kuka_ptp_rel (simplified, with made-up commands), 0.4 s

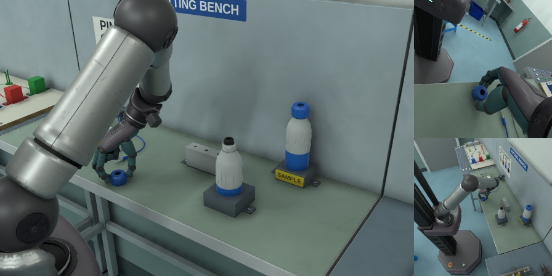R joints -6 47 40 94 3 67 -122, 346 289 23, 0 0 -100, -95 32 0, 39, tips 15 20 125, 24 75 125, 7 73 126, -10 40 66, -21 39 60. Torso joints 590. Base. Camera -33 -617 604, 52 72 -45, 80 -60 -3

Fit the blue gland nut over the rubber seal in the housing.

PTP_REL {A1 -0.03, A2 0.17, A3 -0.07, A4 -0.06, A5 -0.07, A6 0.05, A7 0.04}
GRIP(22.3)
SET_thumb({thumb_x 0.1, thumb_y -2.4, thumb_z -0.9})
SET_index({index_x 0.0, index_y -5.4, index_z 0.0})
SET_middle({middle_x 0.0, middle_y 1.5, middle_z -0.8})
